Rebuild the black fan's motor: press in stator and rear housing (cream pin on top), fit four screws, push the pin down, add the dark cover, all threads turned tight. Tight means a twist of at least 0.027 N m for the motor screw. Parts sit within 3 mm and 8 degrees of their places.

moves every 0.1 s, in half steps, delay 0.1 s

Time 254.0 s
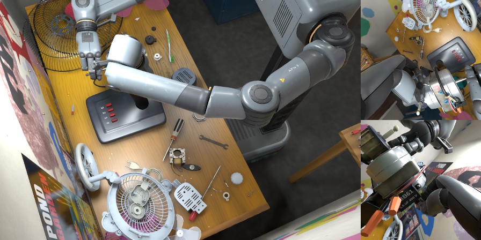C568 R446751386503577436518437424000t516543622i524551625m506548623r486543556e511733476 L477741387483567572452430553000t516461607i524450609m506456566r487458558e555691336

L497498501501494494500
L498496503501488487500
L499494506503484480500
L498492508505478477500
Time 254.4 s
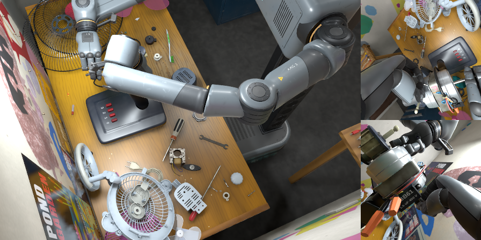C568 R446751386503577437518437424000t516543622i524551625m506548623r486543556e511733476 L476740387483567572444433550000t516461607i524450609m506456566r487458558e553692339

L498494508504476474500
L499494506504476474500
L497494505505478477500
L497496505504482482500
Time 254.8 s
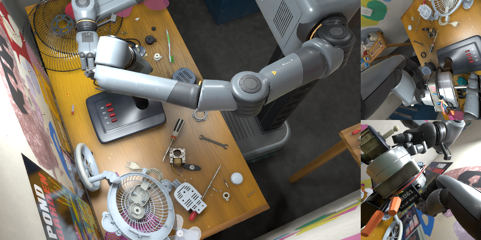C568 R446751386503577436518437424000t516543622i524551625m506548623r486543556e511733476 L475739389483569571425444536000t516461607i524450609m506456566r487458558e549693345

hold
L502498501499498497500
L502500501
L501500503500500500500
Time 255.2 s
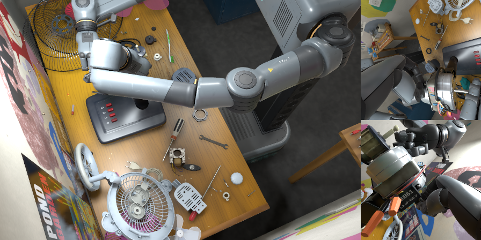C568 R446751386503577437518437424000t516543622i524551625m506548623r486543556e511733476 L475739389483569570420449531000t516461607i524450609m506456566r487458558e548694346

L499500502
L496500500t500498499i500502498r500500501
L494500499t500499500m500500501r500500502
L491500499i500502499m500500502r500501503
